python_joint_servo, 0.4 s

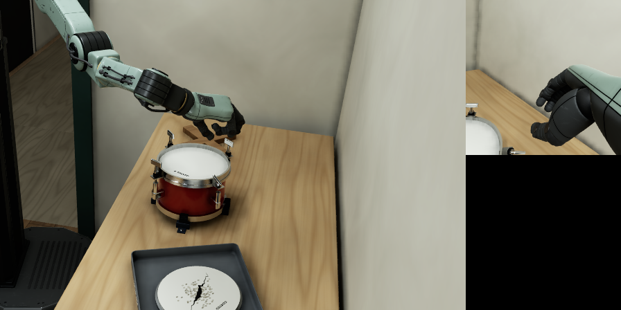R joints 60 65 37 57 -91 -54, 616 -518 1142, 26 36 -90, 95 8 30, 32, tips 19 31 148, 31 81 150, 8 82 149, -14 48 80. Torso joints 693. Base. Camera 464 -1890 1848, 12 86 -49, 99 -9 9
arm.servo_j([1.046, 1.136, 0.640, 0.997, -1.585, -0.945])
arm.gripper.move(0.032)
arm.move_thumb(0.019, 0.031, 0.148)
arm.move_index(0.031, 0.081, 0.150)
arm.move_middle(0.008, 0.082, 0.149)
arm.move_ring(-0.014, 0.048, 0.080)
torso.move(0.693)
base.move(0.000, 0.000, 0.000)

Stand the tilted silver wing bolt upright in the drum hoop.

arm.servo_j([1.047, 1.140, 0.648, 0.997, -1.590, -0.935])
arm.move_thumb(0.020, 0.031, 0.148)
arm.move_index(0.030, 0.081, 0.150)
arm.move_ring(-0.014, 0.049, 0.080)
torso.move(0.658)
